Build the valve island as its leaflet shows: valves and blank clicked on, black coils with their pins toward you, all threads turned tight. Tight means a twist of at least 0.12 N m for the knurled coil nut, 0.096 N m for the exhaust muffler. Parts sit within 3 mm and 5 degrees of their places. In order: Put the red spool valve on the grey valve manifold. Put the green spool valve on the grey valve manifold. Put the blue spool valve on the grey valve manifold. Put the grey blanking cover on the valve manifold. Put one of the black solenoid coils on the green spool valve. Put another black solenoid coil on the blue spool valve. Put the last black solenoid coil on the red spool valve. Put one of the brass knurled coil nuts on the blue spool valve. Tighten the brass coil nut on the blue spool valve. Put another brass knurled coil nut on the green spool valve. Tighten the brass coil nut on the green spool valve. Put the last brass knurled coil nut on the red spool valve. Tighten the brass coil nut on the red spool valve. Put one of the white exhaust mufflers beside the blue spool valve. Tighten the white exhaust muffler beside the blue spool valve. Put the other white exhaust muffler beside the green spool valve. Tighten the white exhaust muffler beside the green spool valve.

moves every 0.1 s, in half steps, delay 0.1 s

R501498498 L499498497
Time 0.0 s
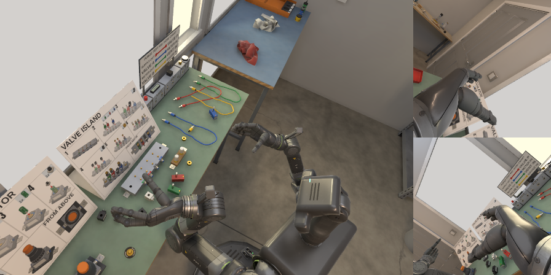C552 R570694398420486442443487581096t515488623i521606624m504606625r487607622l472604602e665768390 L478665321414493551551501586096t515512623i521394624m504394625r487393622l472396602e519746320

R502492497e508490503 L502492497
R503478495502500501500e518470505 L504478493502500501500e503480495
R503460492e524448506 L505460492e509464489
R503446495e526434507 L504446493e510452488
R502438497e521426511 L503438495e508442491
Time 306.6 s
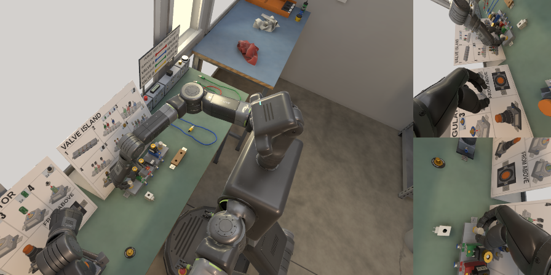C552 R463751371532594512412534466013t515533624i524561625m506561625r490542557l478542551e517685435 L429712310452588503491498400021t515471624i524435625m507435625r490460566l479461560e502675231

R501498506501612498500
R501498506501608498500t502516495i498494498m500494497
R502498504501594498500t501505498i499498499m500498499
R501498503500570500500t500499500i500501500m500501500r500499501
R502498501500526500500t501499500i501501500m500501500
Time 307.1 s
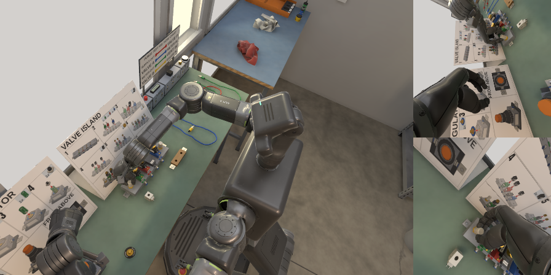C552 R463751371531594485414534538014t513532624i524561625m505561625r490542556l478542550e516684432 L429712310452588503491499400021t515471624i524435625m507435625r490460566l479461560e502675231

R501496498501482498500t501499500i500502500m500502500e499494497
R501498498501436498500t501499500i500503500m500503500
R500498496501406498500
R502498497500390500500t501499500m500501500e504500512 L503498502
R503496495500386500500
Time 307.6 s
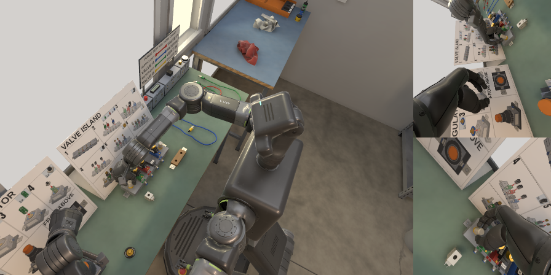C552 R463751370535594499406535502020t514529624i524564625m505564625r490541557l478542551e517684434 L429712310452588503491498400021t515471624i524435625m507435625r490460566l479461560e502675231

R505498496500386500500
R505498496498386499500r500500502l500499501
R507498497497386501500r500499502l500500503e498512489
R507498497499384502500m501500500r500499506l500499503
R508498498499386502500i500501500m501501500l501498506
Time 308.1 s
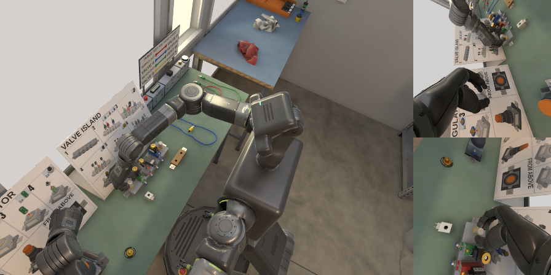C552 R463750370521594528446535423020t515529624i524564625m505564625r490541559l478542552e517686433 L429712310452588503491499400021t515471624i524435625m507435625r490460566l479461560e502675231

R508498498500386500500r500500503l500499504
R509498501500386500500r500500502l500500503
R509498501500384500500r500500502l500500502e487502461
R509498504500384500500e487496461
R507496504500384500500r500500502e488492459
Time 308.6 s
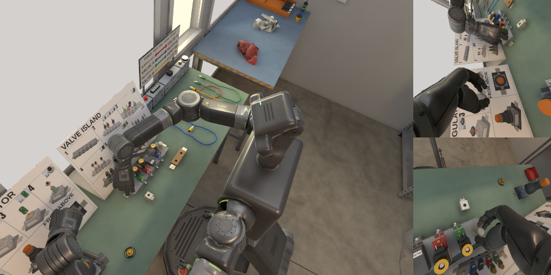C552 R463751370485594531543535417021t515529624i524565625m506565625r490540565l478540558e514688425 L429712310452588503491498400021t515471624i524435625m507435625r490460566l479461560e502675231

R506498506500386500500l500499501e490494460
R506498506500386500500e491492466
R505498508500386500500e492490471
R505498508500390500500e494488477
R503498507500406500500
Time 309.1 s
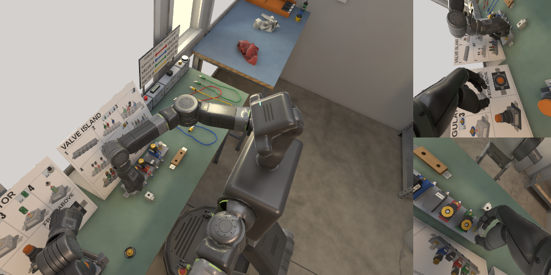C552 R464751370466594508592535481021t515529624i524565625m506565625r490540566l478539559e512686418 L429712310452588503491498400021t515471624i524435625m507435625r490460566l479461560e502675231

R502498504500428500500
R503498502500458500500
hold
hold
hold
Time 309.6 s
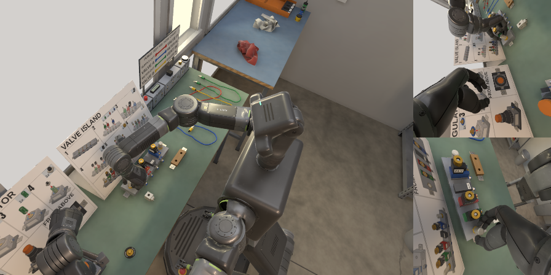C552 R464750370466594492591535521021t515529624i524565625m506565625r490540566l478539559e512685417 L429712310452588503491499400021t515471624i524435625m507435625r490460566l479461560e502675231

R502498501501506498500t500505500i500496500m500496500
R500498500501514498500
R501498498500528500500t500505500i500496500m500496500
R501498498499546502500t500501500i499500500m500499500
R502498497499572502500t501508497i499497499m500496498r500500499e501506506
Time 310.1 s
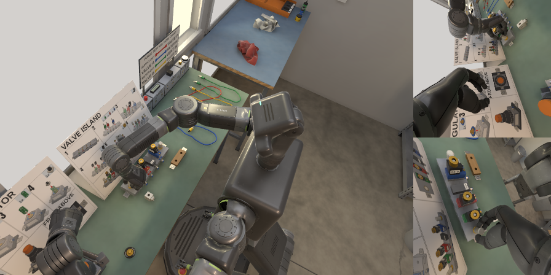C552 R463750370466594498594534509016t515532625i524562625m506563625r490540566l478539559e512686417 L429712310452588503491499400021t515471624i524435625m507435625r490460566l479461560e502675231

R500498496500596500500t502516495i498493498m499493497r500500497l501501497
R500498496500608500500t503518493i499492497m499492496
R499498494500612500500t503517494r500500497e506508523
R498498496499612502500i499491497m500491496r500500497l501500498
R498496496499612502500m500492497l500500498
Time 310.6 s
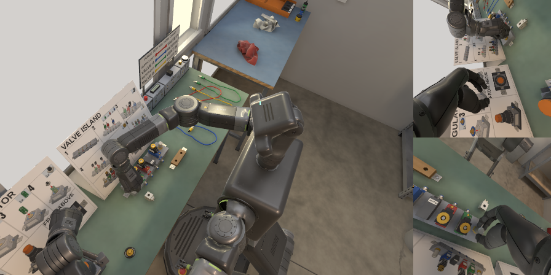C552 R463751370476594524569534436013t515534624i524562625m506562624r490540562l479540556e513688422 L429712310452588503491498400021t515471624i524435625m507435625r490460566l479461560e501675231

R499498497499610502500r500500497l500500498e509500537
R498498499500610500500t502518494m500492497r500500497l500500498
R496496500500612500500t502520493i498491497m500492497l500501498
R496498500500612500500r500501498l500501498e509488530
R497498501502612501500l500501498
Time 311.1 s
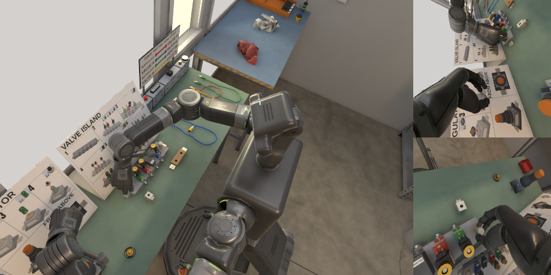C552 R463751370506594534487534407012t515534624i525561625m506561624r490540558l479541553e516688431 L429712310452588503491499400021t515471624i524435625m507435625r490460566l479461560e502675231

R497496501502612501500r500501499
R498496503500612500500
R498496503500612500500r499501499l500501499e500480507
R498498503502612501500
R498498503502612501500
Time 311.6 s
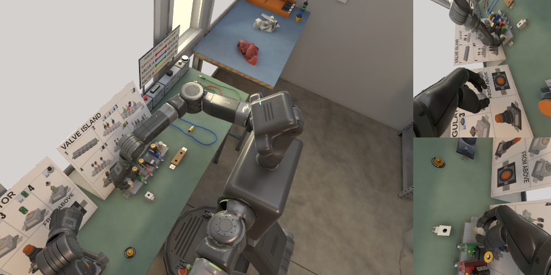C552 R463751371531594514416534458012t514533624i524561625m505561624r490541557l478542551e517683435 L429712310452588503491498400021t515471624i524435625m507435625r490460566l479461560e502675231

R500496504500612500500t503521492r500502499e494490487
R500496504500608500500t503516495i498494498m500495498r500501499
R501496503501594498500t501505498i499498499m500498499r500499500
R501496503503570499500t501500500i500501500m500501500r500499501
R500496500502526501500t501499500i500501500m500501500e499520490
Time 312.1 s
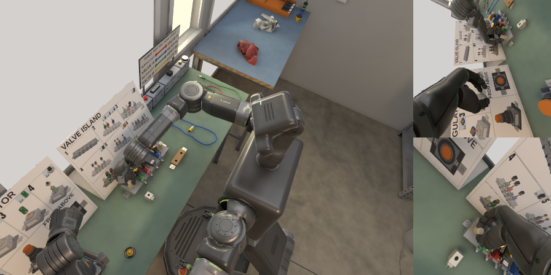C552 R463751371531594485414534538014t513532624i524561625m505561624r490542556l478542551e516683432 L429712310452588503491499400021t515471624i524435625m507435625r490460566l479461560e502675231

R498496499500482500500t502499500i500502500m500502500
R500498500501436498500t501499500m500502500
R501498498501404498500
R502498497500390500500m501500500
R503498495500388500500m500499500
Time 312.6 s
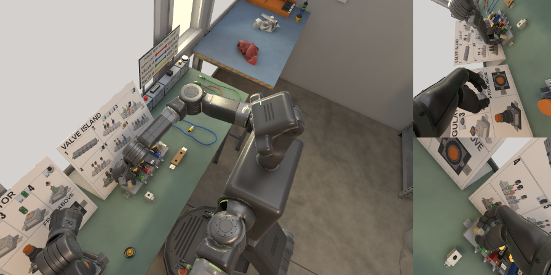C552 R463751370535594499406535501019t514529625i524563624m505564624r490542557l478542551e517686434 L429712310452588503491498400021t515471624i524435625m507435625r490460566l479461560e502675231

R505498496500388500500e501502503
R505498496500384500500t500501499
R505498496499384502500
R507498497497386501500
R507498500498386499500
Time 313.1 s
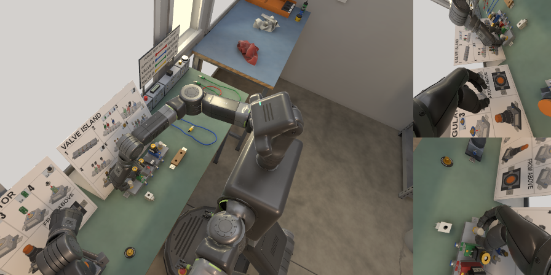C552 R463751370520594528447534423019t514529624i524563624m505563624r490542557l478542551e517688433 L429712310452588503491499400021t515471624i524435625m507435625r490460566l479461560e501675231

R507498500500386500500e488506464
R510498499500384500500
R509498501499384502500
R509498504500386500500
R508498505500386500500e488492459
